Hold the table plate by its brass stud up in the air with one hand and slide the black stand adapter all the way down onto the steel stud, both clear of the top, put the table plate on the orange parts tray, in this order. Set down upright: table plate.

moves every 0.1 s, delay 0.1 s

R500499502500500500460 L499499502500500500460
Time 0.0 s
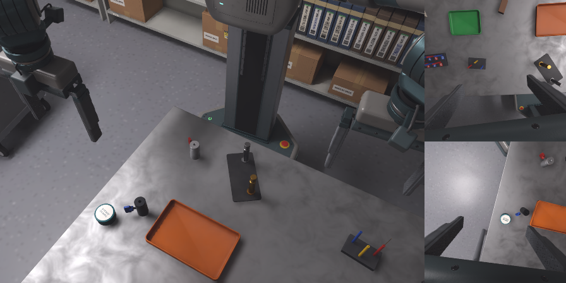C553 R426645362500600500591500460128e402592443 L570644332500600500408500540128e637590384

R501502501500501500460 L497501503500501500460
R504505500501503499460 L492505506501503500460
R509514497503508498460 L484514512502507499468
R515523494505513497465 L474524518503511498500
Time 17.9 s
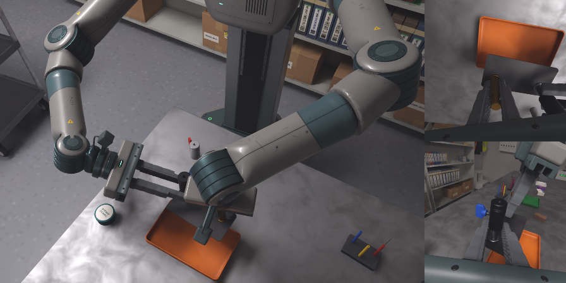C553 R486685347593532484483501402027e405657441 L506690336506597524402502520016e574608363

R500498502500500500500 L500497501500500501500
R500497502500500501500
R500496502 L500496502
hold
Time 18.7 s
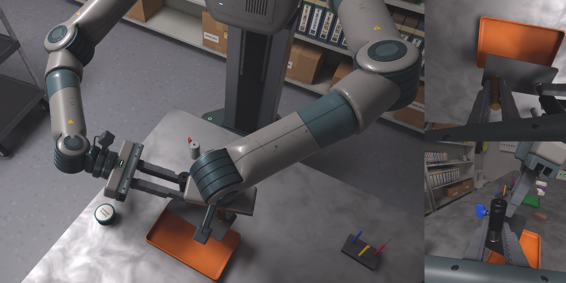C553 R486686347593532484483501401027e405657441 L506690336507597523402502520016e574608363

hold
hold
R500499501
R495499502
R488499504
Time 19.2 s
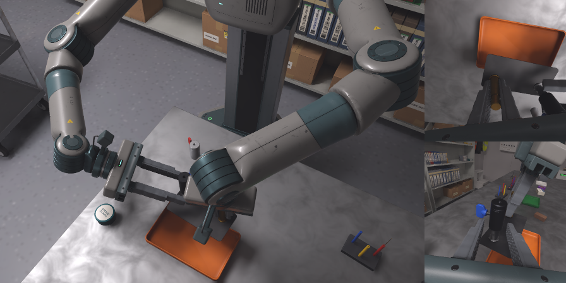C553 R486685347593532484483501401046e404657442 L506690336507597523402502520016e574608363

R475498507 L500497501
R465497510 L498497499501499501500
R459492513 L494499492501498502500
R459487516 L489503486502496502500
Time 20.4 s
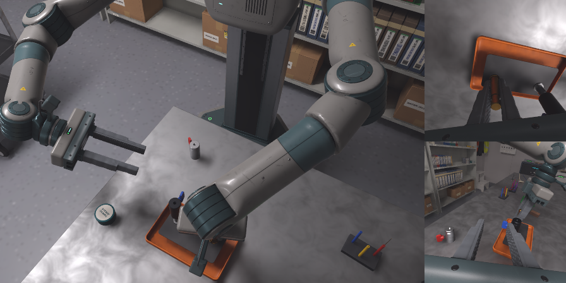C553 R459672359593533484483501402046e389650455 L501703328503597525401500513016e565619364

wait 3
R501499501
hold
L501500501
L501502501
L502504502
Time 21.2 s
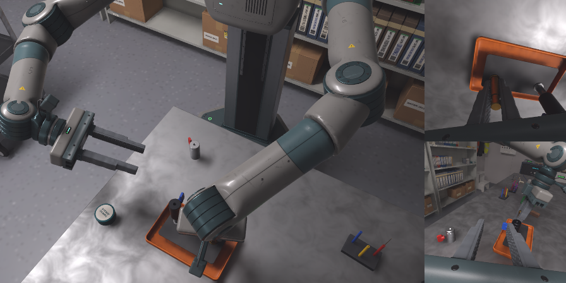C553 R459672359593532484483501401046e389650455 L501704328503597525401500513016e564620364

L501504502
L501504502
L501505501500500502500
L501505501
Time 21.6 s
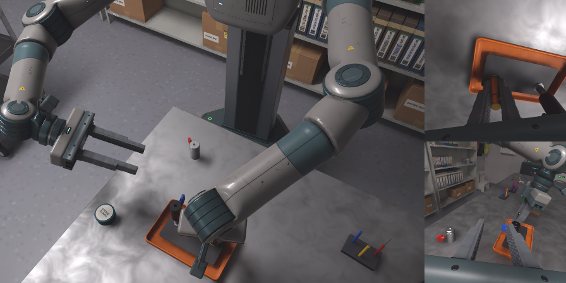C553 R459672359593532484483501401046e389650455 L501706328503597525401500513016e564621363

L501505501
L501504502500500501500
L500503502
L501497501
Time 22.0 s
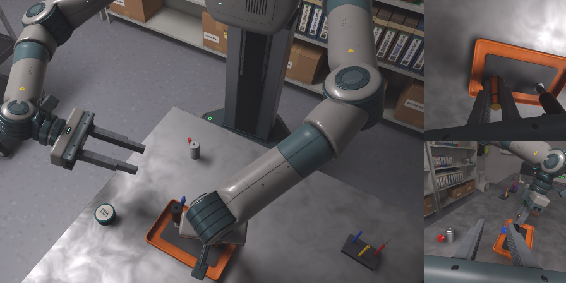C553 R459672359593532484483501401046e389650455 L501708328503597525401499513016e565623363

hold
hold
hold
hold
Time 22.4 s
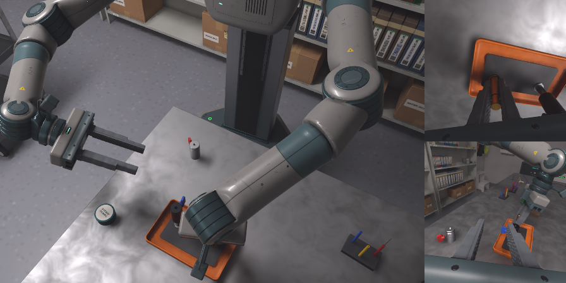C553 R459672359593532484483501401046e389650455 L501708328503597525401500513016e565623363

hold
L500499502500500500540
hold
hold
hold
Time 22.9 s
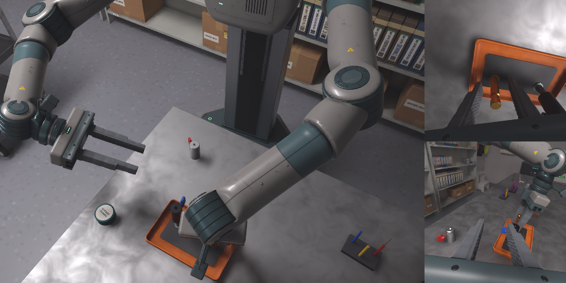C553 R459671359593532484483501401046e389650455 L501708328503597525401500513056e564622363

L501498501
L501491500
L501481499
L500464497
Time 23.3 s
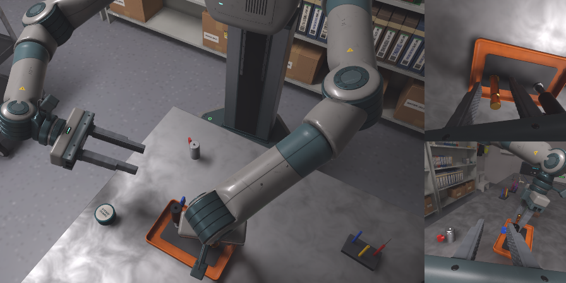C553 R459672359593532484483501401046e389650455 L501708328503597525401500513056e564622364

L500450496
L500439495
L502438497
L506448506
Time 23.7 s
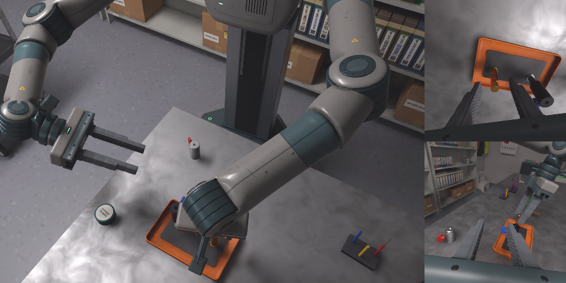C553 R459672359593532484483501401046e389650455 L501694326503597525401500513056e565615364

L510461515
L513477520
L511488518e516489500
L508496512
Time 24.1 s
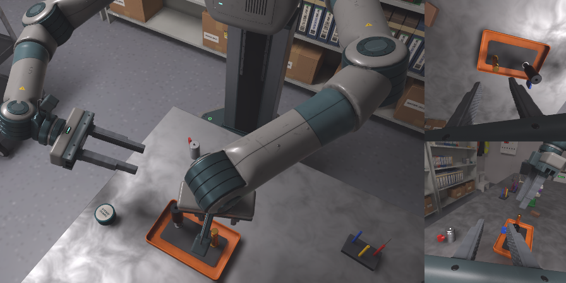C553 R459672359593532484483501401046e389650455 L503680329503597524401500513056e570607364

hold
hold
hold
hold
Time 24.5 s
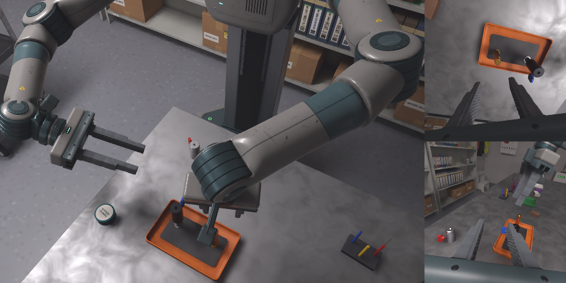C553 R459672359593532484483501401046e389650455 L505679332503597525401500513056e573605364

hold
hold
hold
hold
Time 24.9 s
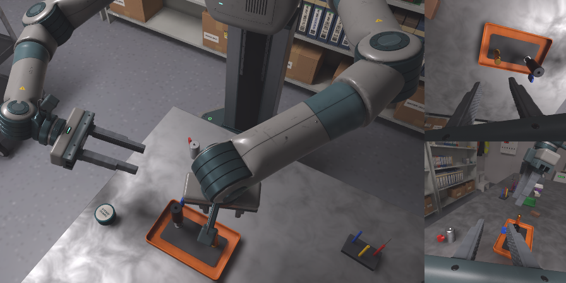C553 R459672359593532484483501401046e389650455 L505679332503597525401500513056e573605364

hold
hold
hold
hold
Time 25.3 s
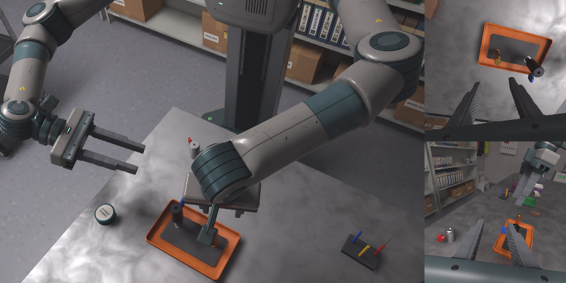C553 R459672359593532484483501401046e389650455 L505679332503597525401500513056e573605364

done
